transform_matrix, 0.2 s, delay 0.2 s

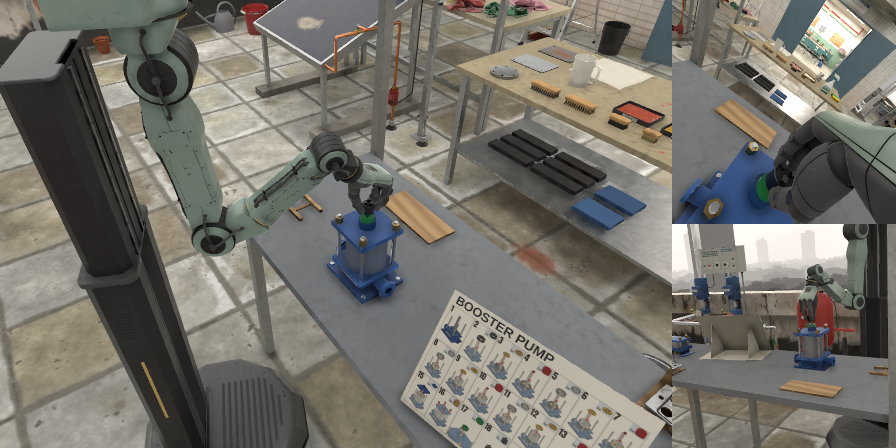R 496 46 260, 4 4 -100, 92 39 5, 23, tips 19 35 148, 30 78 150, 7 76 149, -14 52 67. Base. Camera 222 -912 1049, 15 74 -65, 98 -19 0
matrix: -0.387 0.921 0.038 0.496 0.922 0.386 0.039 0.046 0.021 0.050 -0.999 0.260; gripper: 0.023; thumb: 0.019 0.035 0.148; index: 0.030 0.078 0.150; middle: 0.007 0.076 0.149; ring: -0.014 0.052 0.067
base: 0.000 0.000 0.000

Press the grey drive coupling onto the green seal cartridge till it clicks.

matrix: -0.387 0.922 0.025 0.495 0.922 0.386 0.036 0.045 0.023 0.037 -0.999 0.253; gripper: 0.008; thumb: 0.024 0.074 0.131; index: 0.028 0.057 0.142; middle: 0.007 0.058 0.141; ring: -0.014 0.051 0.067
